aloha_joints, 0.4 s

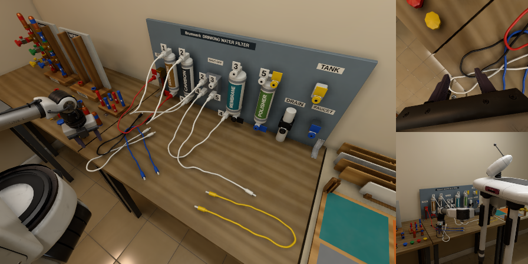R joints -113 101 101 115 -91 -73 -65, 492 395 77, 5 8 -100, 90 -43 1, 58. Torso joints 663. Base. Camera 294 -296 684, 57 39 -72, 54 -84 -4
[-1.979, 1.758, 1.760, 2.002, -1.583, -1.272, -1.139, 0.53, 0.663, 0.000, 0.000, 0.000]

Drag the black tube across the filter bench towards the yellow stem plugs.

[-1.977, 1.755, 1.768, 1.995, -1.573, -1.272, -1.156, 0.53, 0.663, 0.000, 0.000, 0.000]
